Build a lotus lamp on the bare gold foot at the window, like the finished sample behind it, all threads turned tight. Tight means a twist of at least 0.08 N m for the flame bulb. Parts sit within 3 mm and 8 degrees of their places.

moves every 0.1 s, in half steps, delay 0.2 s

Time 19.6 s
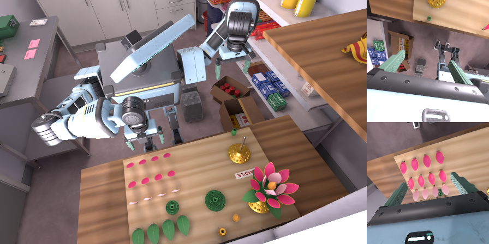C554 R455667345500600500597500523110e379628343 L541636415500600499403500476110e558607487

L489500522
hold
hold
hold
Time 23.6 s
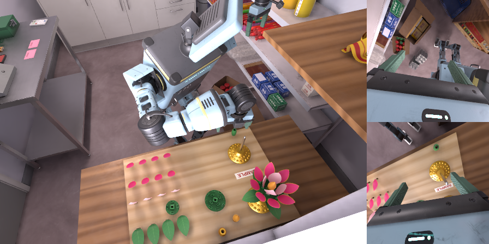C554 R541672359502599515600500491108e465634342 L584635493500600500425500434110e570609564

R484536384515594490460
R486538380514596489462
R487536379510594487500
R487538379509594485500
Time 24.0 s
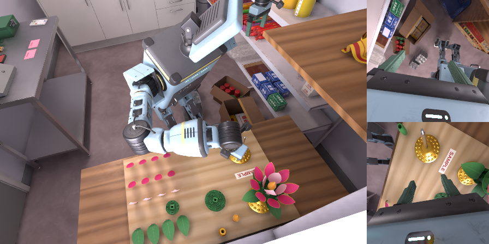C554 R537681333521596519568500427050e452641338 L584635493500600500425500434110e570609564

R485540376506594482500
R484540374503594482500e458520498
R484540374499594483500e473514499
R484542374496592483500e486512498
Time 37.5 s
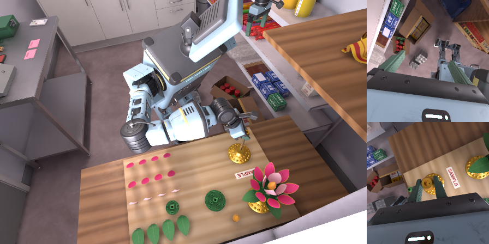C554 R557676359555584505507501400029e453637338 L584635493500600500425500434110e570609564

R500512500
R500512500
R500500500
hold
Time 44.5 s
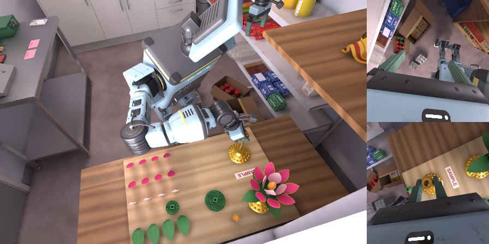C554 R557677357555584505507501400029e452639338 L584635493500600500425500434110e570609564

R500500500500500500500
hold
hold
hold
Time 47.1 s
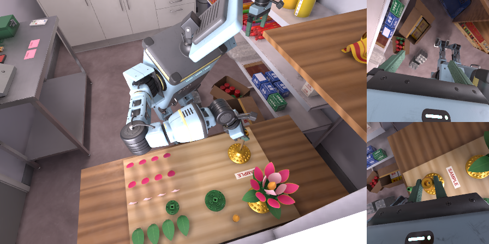C554 R557677359555583505507501400029e452640338 L584635493500600500425500434110e570609564

R500514500
R500500500
hold
hold
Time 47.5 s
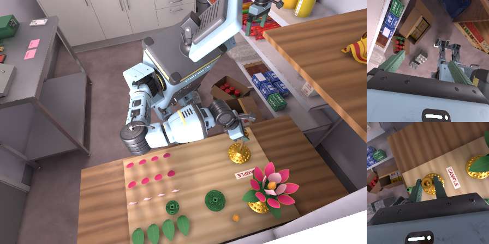C554 R557677359556583504507501400029e452640338 L584635493500600500425500434110e570609564

hold
hold
hold
R500494500
R500486500
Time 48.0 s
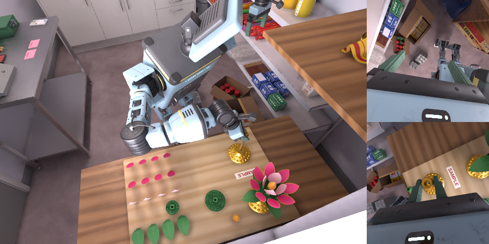C554 R557677359555583505507501400029e453640338 L584635493500600500425500434110e570609564

R500482500
R500484500
hold
hold
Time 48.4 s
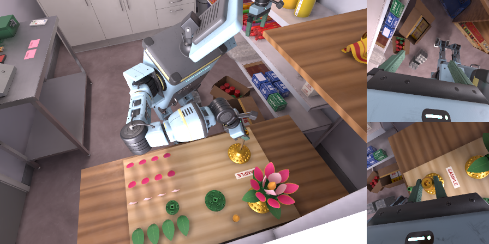C554 R557674359555583505507501400029e453639338 L584635493500600500425500434110e570609564

hold
R500500500
hold
R503500497
R506500495
R508502494
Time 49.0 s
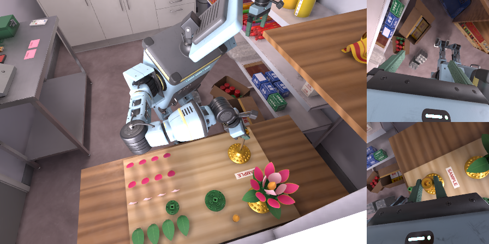C554 R557673358555583505507501400029e453638338 L584635493500600500425500434110e570609564

R505506496
R500508497
R499510498
R500498500
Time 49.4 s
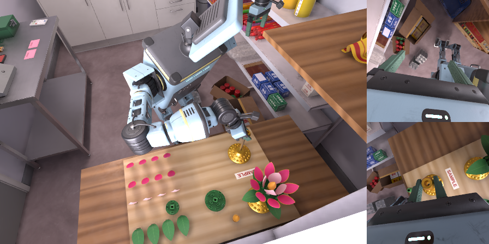C554 R558674358555583505507501400029e454639338 L584635493500600500425500434110e570609564

hold
hold
hold
hold
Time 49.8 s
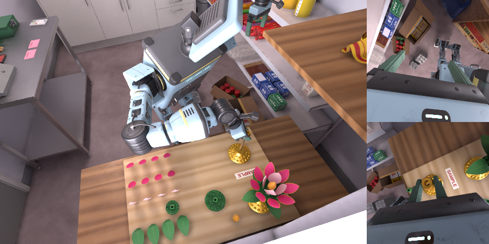C554 R558674358555583505507501400029e454639338 L584635493500600500425500434110e570609564

hold
R500498500
R498496501
R497496503
R497500503
R497504503
R498508501
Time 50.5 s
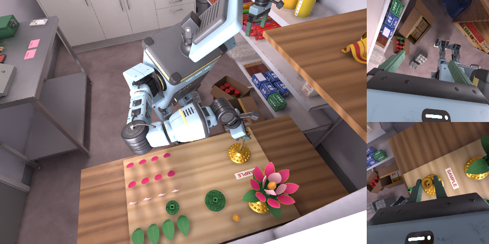C554 R558674358555583505507501400029e453639338 L584635493500600500425500434110e570609564

R498510501
R500512500
R500512500
R500510500
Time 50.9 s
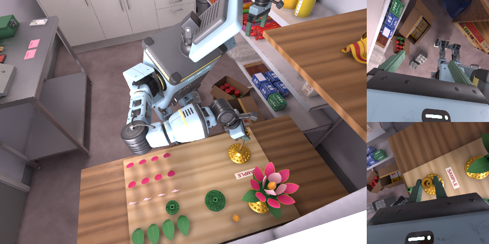C554 R557675358555583505507501400029e453640338 L584635493500600500425500434110e570609564

R500510500
R500512500
R500510500
hold
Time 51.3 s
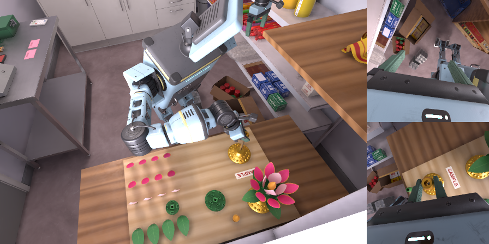C554 R557678358555583505507501400029e453641338 L584635493500600500425500434110e570609564

hold
hold
R500518500
R500536500
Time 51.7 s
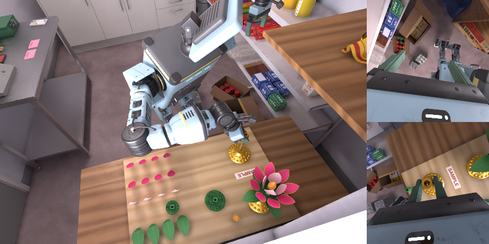C554 R557679358555583505507501400029e453641338 L584635493500600500425500434110e570609564

R500552500
R500560500
R500562500
R500560500e504520499
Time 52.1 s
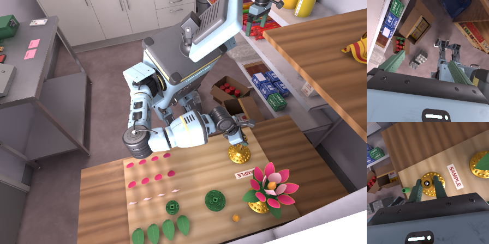C554 R557690358555583505507501400029e453647337 L584635493500600500425500434110e570609564

R500558500
R500552500
R500538500
R500522500
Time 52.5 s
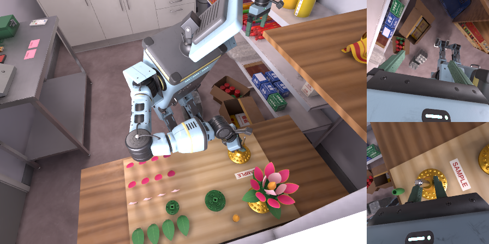C554 R557702358555583505507501400029e453652336 L584635493500600500425500434110e570609564

R500510500
hold
hold
R500500500500500500514
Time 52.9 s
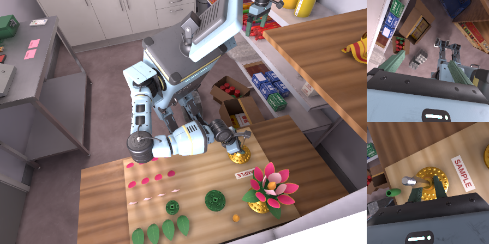C554 R557705358555583505507501400029e453653336 L584635493500600500425500434110e570609564

hold
hold
hold
R494494499
R486480498
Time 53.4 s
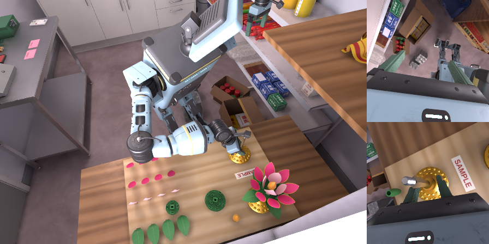C554 R557705358555583505507501400043e453653336 L584635493500600500425500434110e570609564

R468468498500490503500
R445464498498478504500
R421464492499466506500
R397466483498454507500
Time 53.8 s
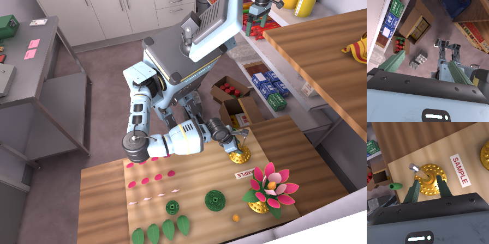C554 R550699358553584508514500401043e446651336 L584635493500600500425500434110e570609564

R387470468498446507525
R389474451496446508500e420500513
R396480435496446508500e439496513
R405482420496444508500
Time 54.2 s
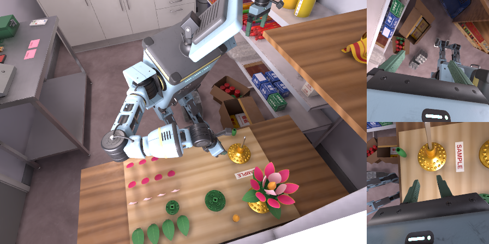C554 R527693351543587524549500413058e427651338 L584635493500600500425500434110e570609564

R412486409495444507500
R417494403494444505500
R420496398492444506500
R424502397492444506500e522492495
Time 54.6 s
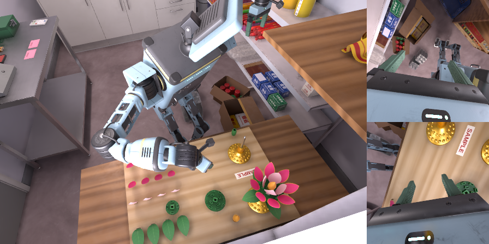C554 R507689332527590536581500441068e421651339 L584635493500600500425500434110e570609564

R423508398491444505500
R418514399491444505500
R419528406493448503500
R425542417491452502500
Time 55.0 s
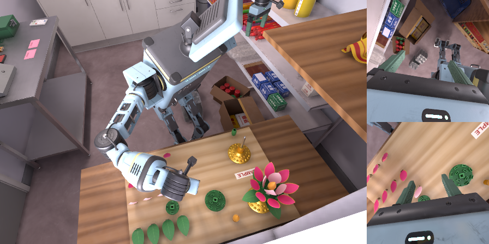C554 R489690310508592538598500479068e426651338 L584635493500600500425500434110e570609564

R441548440493464501500
R466546468496478501500
R486536486497490503500
hold
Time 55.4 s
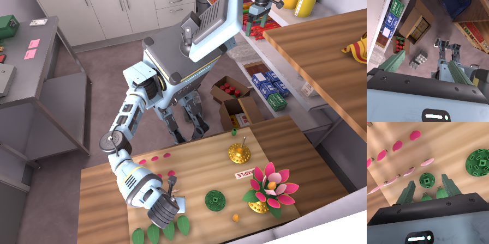C554 R477700297499594535600499507068e429653337 L584635493500600500425500434110e570609564

R500506497
hold
hold
hold
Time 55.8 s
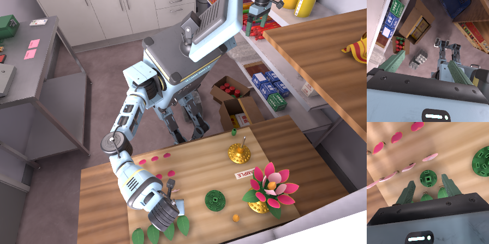C554 R476702297497594534600500508068e429654337 L584635493500600500425500434110e570609564

R498514501
R497528503
R496538501
R497542500
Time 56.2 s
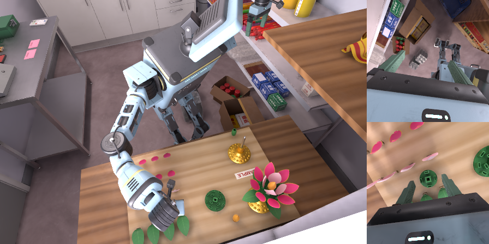C554 R476705297497594534600500508068e428655337 L584635493500600500425500434110e570609564

R500538500
R500530500e500504500
R500514500
R500504500
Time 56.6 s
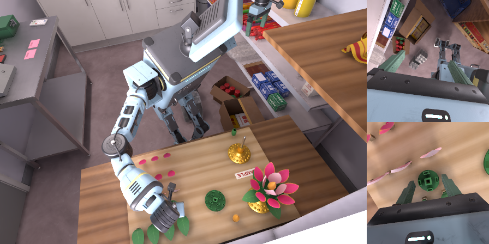C554 R475713297497594534600500508068e428658337 L584635493500600500425500434110e570609564

hold
hold
R500500500500500500481
hold
hold
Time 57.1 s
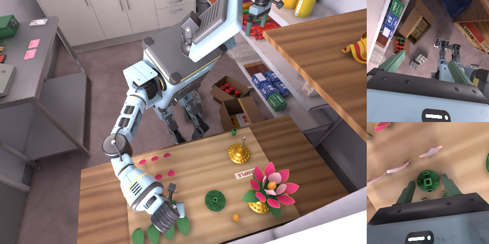C554 R475714297497594534600500508059e428658337 L584635493500600500425500434110e570609564

hold
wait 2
R502482499
R507462499
R527444499500496500500
